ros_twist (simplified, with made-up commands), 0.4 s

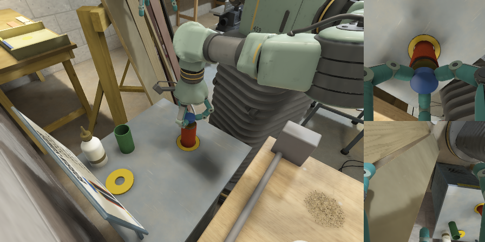R 358 -363 305, 0 0 -100, 0 100 0, 142, tips 0 -82 147, 71 41 147, -71 41 147. L 450 88 108, 0 0 -100, 4 -100 0, 31, tips 0 23 132, 20 -12 132, -20 -11 132. Base. Camera 677 446 523, -35 -62 -71, -88 48 1

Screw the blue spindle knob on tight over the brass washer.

right_twist: {linear: {x: 0.000, y: 0.000, z: 0.000}, angular: {x: 0.00, y: 0.00, z: 0.00}}
right_gripper: {position: 0.142}
right_thumb: {thumb_x: 0.000, thumb_y: 0.000, thumb_z: 0.000}
right_index: {index_x: 0.000, index_y: 0.000, index_z: 0.000}
right_middle: {middle_x: 0.000, middle_y: 0.000, middle_z: 0.000}
left_twist: {linear: {x: 0.002, y: 0.000, z: 0.000}, angular: {x: -0.01, y: 0.00, z: -1.96}}
left_gripper: {position: 0.016}
left_thumb: {thumb_x: 0.000, thumb_y: 0.000, thumb_z: 0.000}
left_index: {index_x: 0.000, index_y: 0.000, index_z: 0.000}
left_middle: {middle_x: 0.000, middle_y: 0.000, middle_z: 0.000}
cmd_vel: {linear: {x: 0.000, y: 0.000}, angular: {z: 0.000}}
